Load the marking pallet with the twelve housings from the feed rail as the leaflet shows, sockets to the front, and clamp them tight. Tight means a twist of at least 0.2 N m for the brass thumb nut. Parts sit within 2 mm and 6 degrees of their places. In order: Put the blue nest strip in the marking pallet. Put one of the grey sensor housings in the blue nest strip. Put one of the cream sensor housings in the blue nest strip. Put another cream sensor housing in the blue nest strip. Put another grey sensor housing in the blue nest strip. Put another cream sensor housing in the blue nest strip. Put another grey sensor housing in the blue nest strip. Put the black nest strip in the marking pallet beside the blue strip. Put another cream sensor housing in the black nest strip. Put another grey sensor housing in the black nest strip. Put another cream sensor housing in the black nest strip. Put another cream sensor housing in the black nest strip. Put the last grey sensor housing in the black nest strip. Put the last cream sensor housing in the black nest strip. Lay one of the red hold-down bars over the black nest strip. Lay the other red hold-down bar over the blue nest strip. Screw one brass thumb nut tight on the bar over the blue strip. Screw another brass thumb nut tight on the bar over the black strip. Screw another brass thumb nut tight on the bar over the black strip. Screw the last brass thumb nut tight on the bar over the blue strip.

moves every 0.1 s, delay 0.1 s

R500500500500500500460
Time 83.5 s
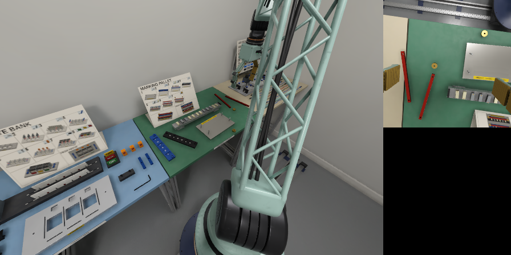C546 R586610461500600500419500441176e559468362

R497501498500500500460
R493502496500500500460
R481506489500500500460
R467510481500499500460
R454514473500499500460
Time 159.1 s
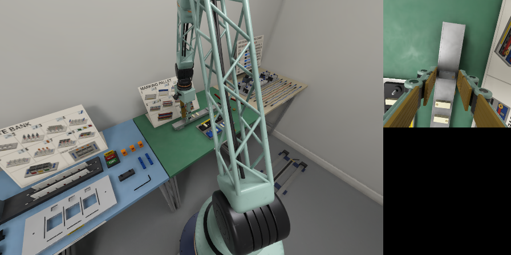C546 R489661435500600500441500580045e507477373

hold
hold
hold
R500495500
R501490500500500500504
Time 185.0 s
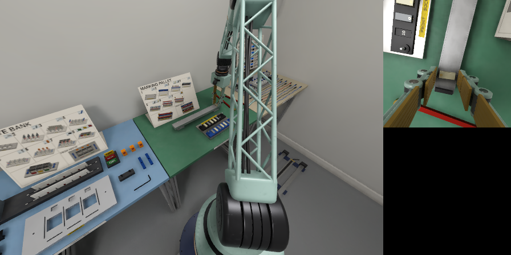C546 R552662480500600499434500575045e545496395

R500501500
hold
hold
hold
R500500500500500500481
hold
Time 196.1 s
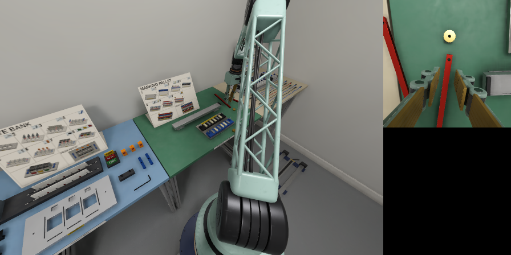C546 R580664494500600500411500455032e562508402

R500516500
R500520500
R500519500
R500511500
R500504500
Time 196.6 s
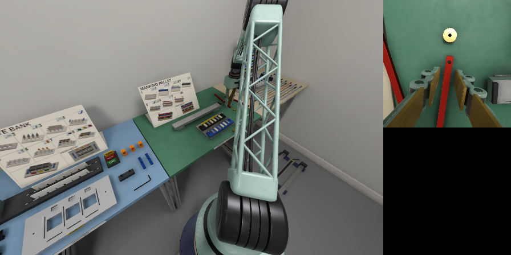C546 R580672494500600500411500455032e562512405

hold
hold
hold
R500500500500500500468
hold
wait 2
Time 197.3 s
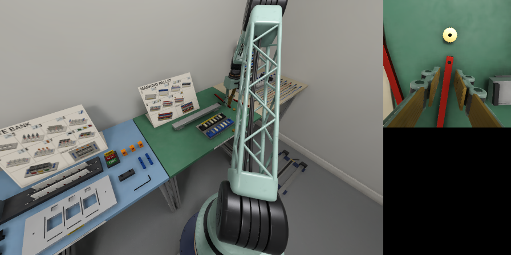C546 R580673494500600500411500455031e562512405

hold
hold
R500498500
R500495500
R500485500
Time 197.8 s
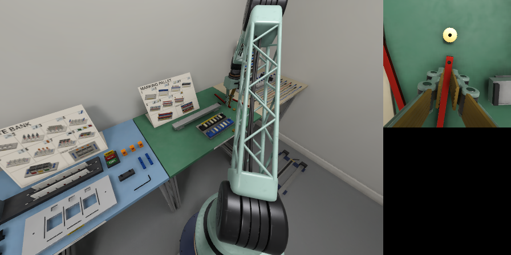C546 R580673494500600500411500455013e562512405

R500472500
R499462501500498500500
R497460503500493500500
R493469505499484500500
R490480508499474500500
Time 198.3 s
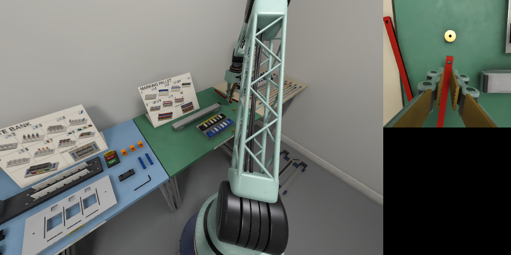C546 R579659495500600501413501451013e561505400

R487492511499467500500
R486499512500463500500
R485501512501462500500
R485500513501462500500
R485499513501463500500
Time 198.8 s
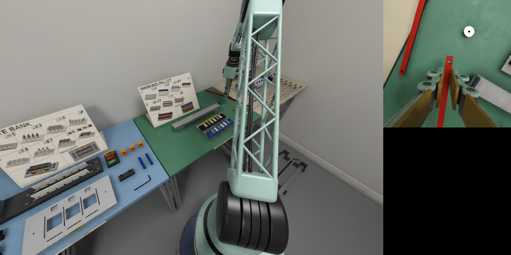C546 R573653500500600499455500411013e557506402

R485500513501463501500
R486501511501462501500
R486500512501462501500
R485500512501462500500
R485500513501462500500
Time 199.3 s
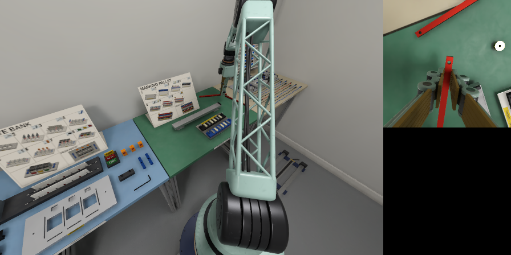C546 R565653506500600500522500402013e552510405

R486500512501464500500
R488500510500468501500
R491504508500476501500
R494509505501486501500
R497515502501494501500
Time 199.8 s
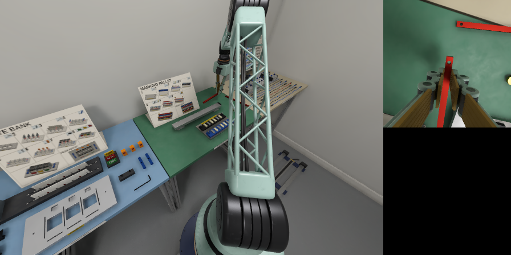C546 R559654512500600499573499432013e548514408

R499519500
R500523500
R500524500500500500500
R500522500
R500521500
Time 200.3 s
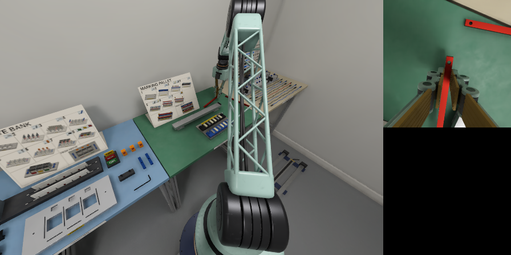C546 R558663512500600500577500436013e549519411

R500516500
R500510500
R500503499
R500500500
hold
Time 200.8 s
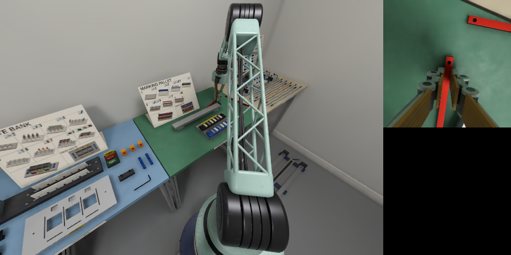C546 R558671512500600500577500436013e549522413

hold
hold
R499500499500499500500
R497500498500497500500
R494499497500492500500
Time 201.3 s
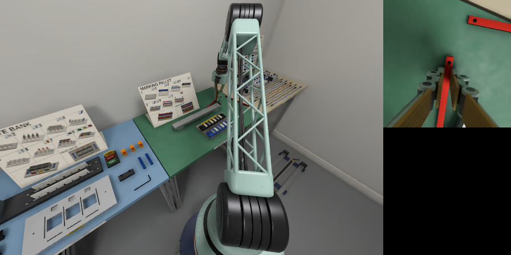C546 R558671512500600500577500437013e549522413

R491499496499487500500
R489500495499485500500
R489501495499485500500
R492500495500488500500
R494499497500492501500
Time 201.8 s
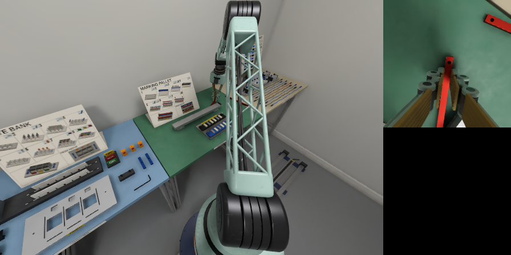C546 R553671510500600500589500455013e546521412

R496499498
R497500498499499501500
R494500494
R489500489500501500500
R484499484500502500500
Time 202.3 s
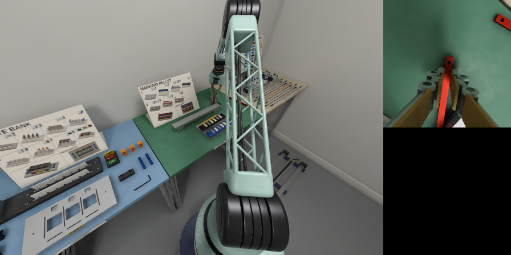C546 R551671508499600500592501461013e545519412

R481499482500503500500
R480499480499503500500
R480499480498503500500
R479499480498503500500
R479500480498503501500
